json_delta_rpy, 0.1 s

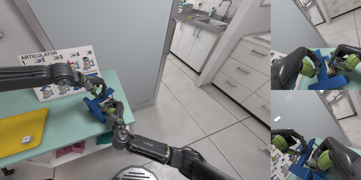R 435 185 103, 52 83 -20, 85 -53 0, 0, tips 21 44 81, 19 39 121, 6 44 74, -10 40 66, -22 39 60. L 457 218 147, -1 -1 -100, -89 46 0, 20, tips 14 -29 124, 24 -64 125, 6 -64 125, -10 -42 56, -22 -42 51. Base. Camera 101 8 568, 69 4 -72, 7 -100 0

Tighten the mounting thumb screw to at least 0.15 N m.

{"right": {"position": {"x": 0.1, "y": -0.4, "z": 0.0}}, "left": {"position": {"x": 0.5, "y": 0.4, "z": 0.4}, "rotation": {"roll": 0.1, "pitch": 0.1, "yaw": -7.0}, "grip": 0.05}}
